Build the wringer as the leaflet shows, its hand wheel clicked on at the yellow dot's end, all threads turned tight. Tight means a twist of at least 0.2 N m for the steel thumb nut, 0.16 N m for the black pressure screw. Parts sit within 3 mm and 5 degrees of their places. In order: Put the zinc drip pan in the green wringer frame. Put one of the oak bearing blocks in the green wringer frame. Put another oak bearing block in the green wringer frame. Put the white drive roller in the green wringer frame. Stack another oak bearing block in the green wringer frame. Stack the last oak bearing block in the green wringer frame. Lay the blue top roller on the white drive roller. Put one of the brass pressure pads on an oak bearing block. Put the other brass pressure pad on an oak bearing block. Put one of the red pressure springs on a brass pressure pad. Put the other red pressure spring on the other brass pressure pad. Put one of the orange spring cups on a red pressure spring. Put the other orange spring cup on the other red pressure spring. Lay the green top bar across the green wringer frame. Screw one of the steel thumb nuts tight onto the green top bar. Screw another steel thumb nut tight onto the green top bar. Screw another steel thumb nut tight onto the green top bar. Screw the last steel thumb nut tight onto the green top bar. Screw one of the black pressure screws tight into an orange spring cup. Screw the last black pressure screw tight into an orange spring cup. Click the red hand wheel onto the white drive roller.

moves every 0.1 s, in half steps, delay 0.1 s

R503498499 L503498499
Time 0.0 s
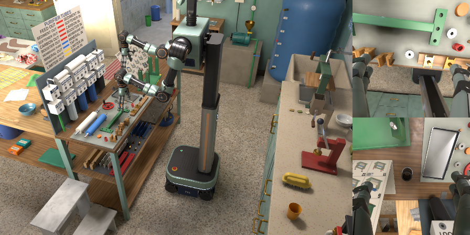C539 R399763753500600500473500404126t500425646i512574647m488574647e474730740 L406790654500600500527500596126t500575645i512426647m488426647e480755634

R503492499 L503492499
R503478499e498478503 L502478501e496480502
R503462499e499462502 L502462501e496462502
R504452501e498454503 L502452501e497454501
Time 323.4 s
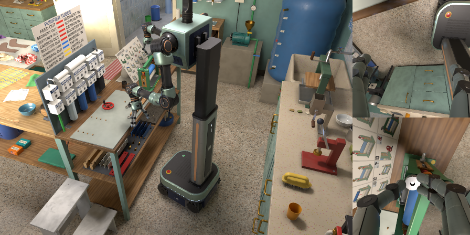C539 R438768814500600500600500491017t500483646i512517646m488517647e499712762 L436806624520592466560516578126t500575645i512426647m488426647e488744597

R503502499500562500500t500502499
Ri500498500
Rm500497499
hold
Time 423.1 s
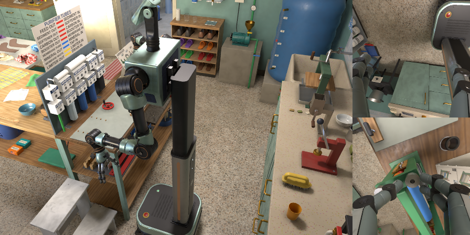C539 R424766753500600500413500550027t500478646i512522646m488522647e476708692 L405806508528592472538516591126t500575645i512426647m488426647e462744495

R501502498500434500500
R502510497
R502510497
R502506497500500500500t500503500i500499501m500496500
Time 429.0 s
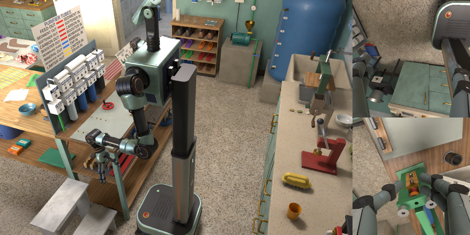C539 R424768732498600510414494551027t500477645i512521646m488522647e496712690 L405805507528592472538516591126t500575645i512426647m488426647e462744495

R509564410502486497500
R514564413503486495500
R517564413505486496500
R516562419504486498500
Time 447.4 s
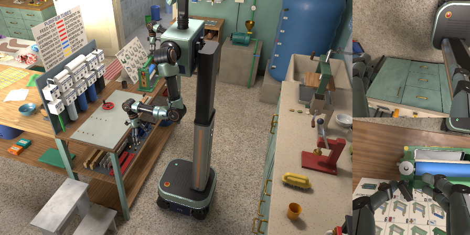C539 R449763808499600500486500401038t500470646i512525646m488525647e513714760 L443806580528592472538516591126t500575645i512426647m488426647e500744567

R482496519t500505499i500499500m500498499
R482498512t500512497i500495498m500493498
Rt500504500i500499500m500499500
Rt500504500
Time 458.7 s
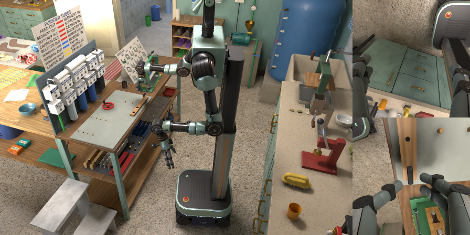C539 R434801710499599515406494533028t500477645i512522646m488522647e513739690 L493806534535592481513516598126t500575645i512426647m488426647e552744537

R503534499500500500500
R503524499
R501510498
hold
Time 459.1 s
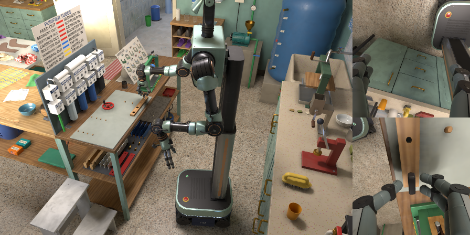C539 R434808711500599515406495533028t500477645i512522646m488522647e512739689 L493806534535592481513516598126t500575645i512426647m488426647e552744537

hold
Rt500504500i500497500m500496500
Ri500496500m500495500
Rt500505500m500495500
Rt500505500i500496500m500495500
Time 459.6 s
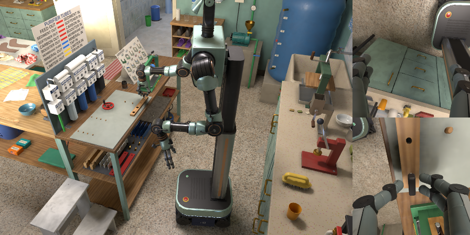C539 R434808710500599515406495533023t500479645i512520646m488519647e512739689 L493806534535592481513516598126t500575645i512426647m488426647e552744537

R503498499t500504500i500496500m500495500
Rt500504500i500496500m500495500
Rt500504500i500496500m500495500
Rt500504500i500496500m500495500
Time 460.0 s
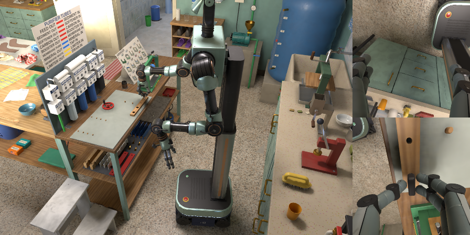C539 R434808710500599515406495533013t500484645i512516646m488514647e512739688 L493806534535592481513516598126t500575645i512426647m488426647e552744537

Rt500502500i500496500m500494500
Rt500502499i500499500m500497499
Rt500509496i500495498m500494497
Rt500515493i500491496m500490495
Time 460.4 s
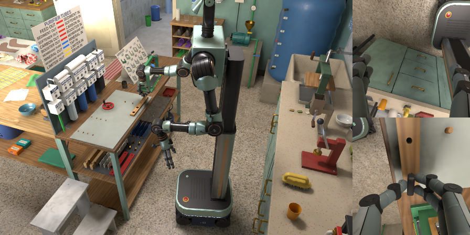C539 R434808710500599515406495533009t500485646i512513647m488511648e512739689 L493806534535592481513516598126t500575645i512426647m488426647e552744537

Rt500516492i500489495m500488494
Rt500516493i500489495
hold
Ri500489496
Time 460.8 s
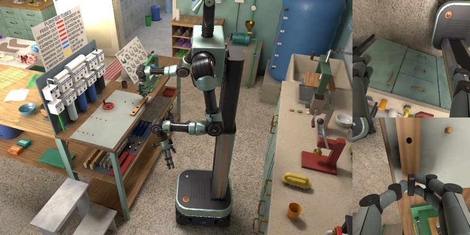C539 R434808710500599515406495533007t500488645i512513646m488510646e512739689 L493806534535592481513516598126t500575645i512426647m488426647e552744537

Rm500487495
R503496499
R503480499
R502462501
R497450508
R492442519500498500500
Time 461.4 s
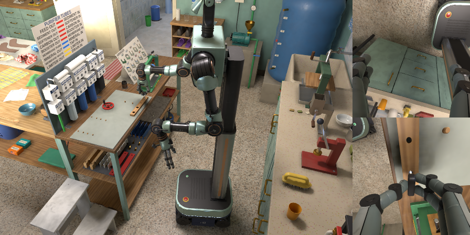C539 R434804710500599515406495533007t500488645i512513646m488511647e513739689 L493806534535592481513516598126t500575645i512426647m488426647e552744537

R484432542500496500500
R478426562500496500500
R477422571498496499500
R478418572498496499500
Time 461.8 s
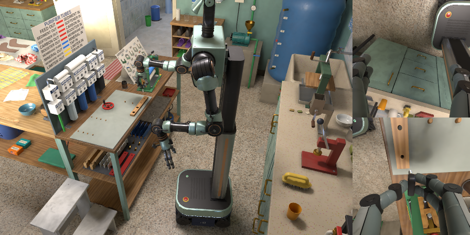C539 R431790719499599515405494530007t500488645i512513646m488511647e510735696 L493806534535592481513516598126t500575645i512426647m488426647e552744537

R484414567498496499500
R488406564499496497500
R496404560499496497500
R506408557500496500500
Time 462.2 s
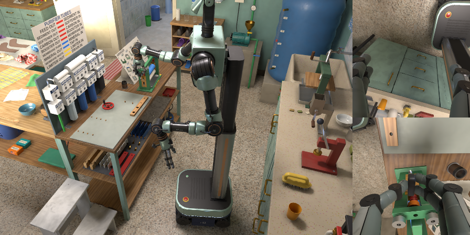C539 R427772734500599514404496527007t500488645i512513646m488511647e503726707 L493806535535592481513516598126t500575645i512426647m488426647e552744537

R516424556502496501500
R524442557503496502500
R522468543
R516484527502498501500
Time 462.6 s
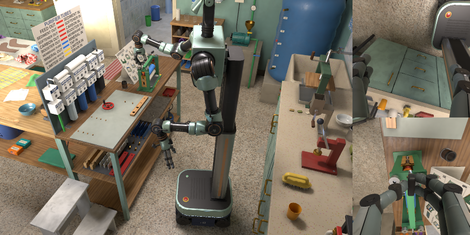C539 R429755747499599514403495524007t500488645i512513646m488511647e504718718 L493806534535592481513516598126t500575645i512426647m488426647e552744537

R508494510
hold
hold
hold
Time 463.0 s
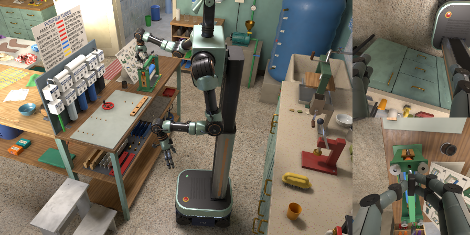C539 R431754750498599515403495523007t500488645i512513646m488511647e506717720 L493806534535592481513516598126t500575645i512426647m488426647e552744537

hold
hold
hold
R504498498
hold
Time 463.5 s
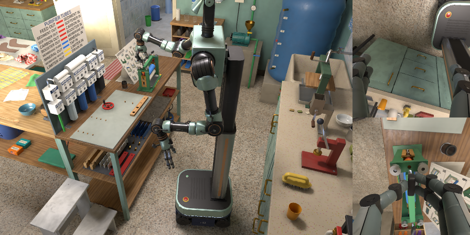C539 R431754750498599515403495523007t500488645i512513646m488511647e506717720 L493806535535592481513516598126t500575645i512426647m488426647e552744537

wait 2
R504510498500492500500
R504524498501484498500
R504528498501486498500t500514494i500488495m500486494
R501522498
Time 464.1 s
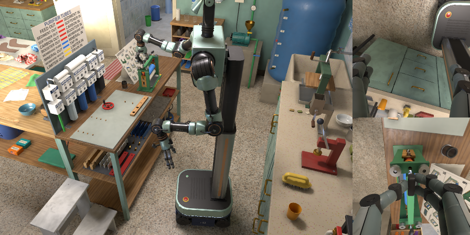C539 R431757750498599515402495518007t500488645i512513646m488511647e507718720 L493806534535592481513516598126t500575645i512426647m488426647e552744537

R501518498
R501514498
R504508498
hold
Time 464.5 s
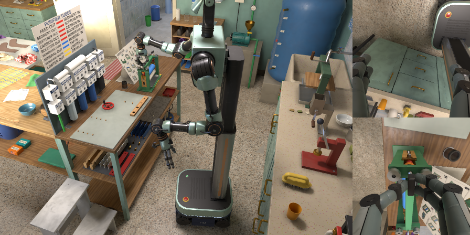C539 R431762750498599515401496515007t500488645i512513646m488510647e507719719 L493806534535592481513516598126t500575645i512426647m488426647e552744537

hold
Rt500511496i500491497m500490496
Rt500504499i500497499m500496499
Rt500499500i500501500m500501500
Rt500498500i500502500m500502500
R503500499t500496500i500503500m500503500
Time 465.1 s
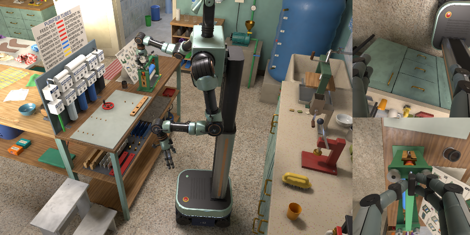C539 R431762750498599515401495515009t500487645i512514647m488512647e507719719 L493806534535592481513516598126t500575645i512426647m488426647e552744537

Rt500495500i500504500m500503500
Rt500488500i500513500m500514499
Ri500510500m500512499
Rt500492500i500507500
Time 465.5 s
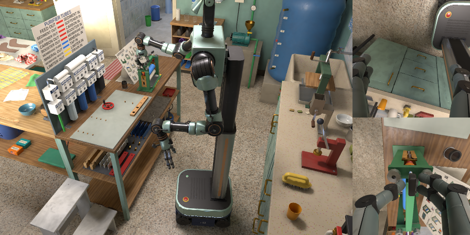C539 R431762750498599515401496515025t500479645i512522647m488520647e507719719 L493806535535592481513516598126t500575645i512426647m488426647e552744537

hold
R499496497
R488496489494498498500
R476498479489494498500
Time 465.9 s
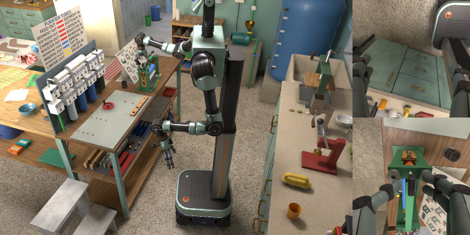C539 R431762750498599515401496515036t500473645i512526647m488526646e507719719 L493806534535592481513516598126t500575645i512426647m488426647e552744537

R468498479487488498500
R468496486487484498500
R469496499487478498500
R470498509488474497500
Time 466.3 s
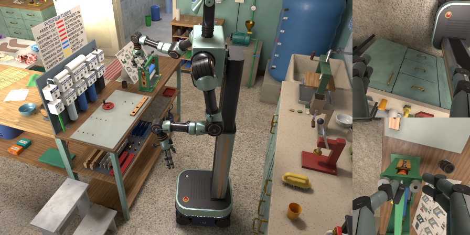C539 R424762747499600505400499506039t500470646i512526647m488526646e499716716 L493806534535592481513516598126t500575645i512426647m488426647e552744537

R481498518494476498500t500504499
R489496527499480502500
R504498534502482501500t500504499
R518500534500482500500
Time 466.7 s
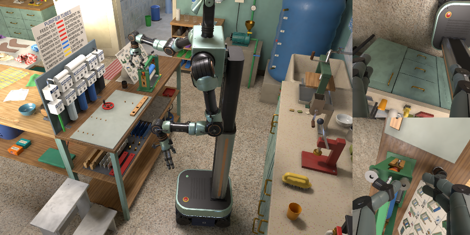C539 R419762750500600500401500489034t500475645i512526647m488526646e491709715 L493806534535592481513516598126t500575645i512426647m488426647e552744537

R534500525500482500500t500498501
R542500513502482501500
R542500499503482499500t500494502
R538500482501482498500t500494502
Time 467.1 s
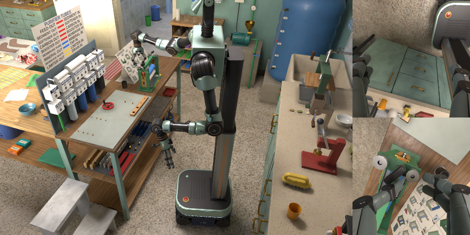C539 R425762754499600500403499476032t500477645i512526647m488526646e495710718 L493806535535592481513516598126t500575645i512426647m488426647e552743537

R528498468500482500500t500494501 L502500497
R518498462500482500500
R505498460498482499500
R491498463498482499500
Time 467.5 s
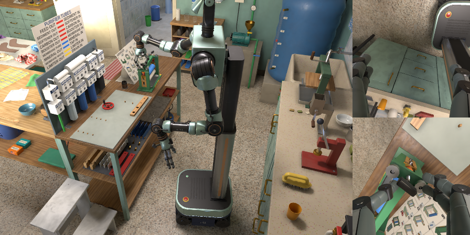C539 R430762748500600501407500462039t500470646i512526647m488526646e503716720 L493806535535592481513516598126t500575645i512426647m488426647e552743537

R479496469500482500500t500501500
R473496479500482500500t500503500
R471498493500482500500t500505499
R469498506502482501500t500506499
